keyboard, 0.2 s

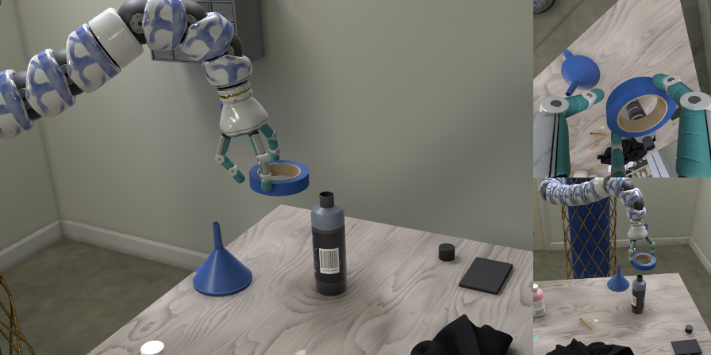R -54 504 1234, 18 98 -1, 97 -19 -13, 89, tips 0 -37 145, 57 21 147, -57 20 147. Camera 703, -3 38 92, 100 8 0

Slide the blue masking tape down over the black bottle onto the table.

> d15 r27 s31 q4 l3 x15
